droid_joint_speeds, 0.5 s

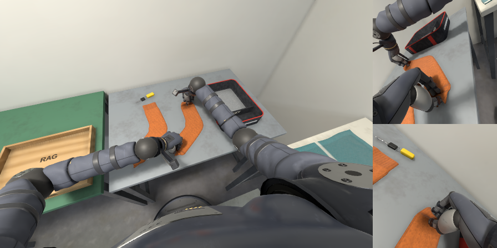R joints 39 13 -27 71 18 -69 15, 672 -167 15, -5 -1 -100, 99 11 -5, 2, tips 15 36 124, 21 53 126, 4 53 125, -13 47 122, -28 51 110. L joints 49 29 -86 116 25 -57 41, 392 -43 16, 4 -6 -100, -61 79 -7, 7, tips 15 -32 125, 21 -53 126, 4 -54 125, -12 -48 122, -28 -49 110. Torso joints 706. Head -15 55. Camera 118 -18 607, 56 -15 -82, -26 -97 0

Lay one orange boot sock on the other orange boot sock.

[0.02, 0.02, 0.02, 0.13, 0.01, -0.11, 0.02, 1.00, 0.000, 0.020, -0.005, -0.001, -0.011, -0.003, 0.000, -0.007, -0.002, 0.000, 0.000, 0.000, 0.000, 0.000, 0.000, 0.10, -0.01, 0.04, 0.09, 0.15, -0.17, -0.01, 1.00, 0.001, -0.019, 0.000, 0.000, 0.008, -0.001, 0.000, 0.012, 0.001, 0.000, 0.000, 0.000, 0.000, 0.000, 0.000, 0.000, 0.00, 0.00]
